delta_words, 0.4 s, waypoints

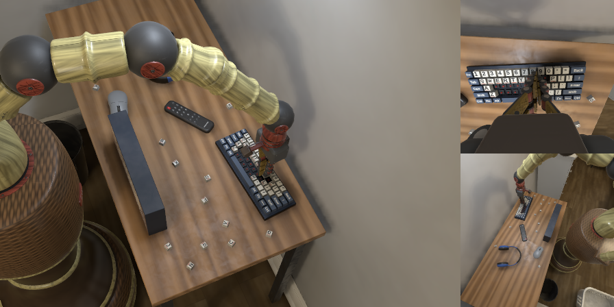R 176 1350 765, 0 100 1, 49 0 -87, 0. Base. Camera 1401, 4 85 52, 100 -5 0

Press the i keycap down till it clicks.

R left 7 down 18 near 2 tipaway 0 B500500500
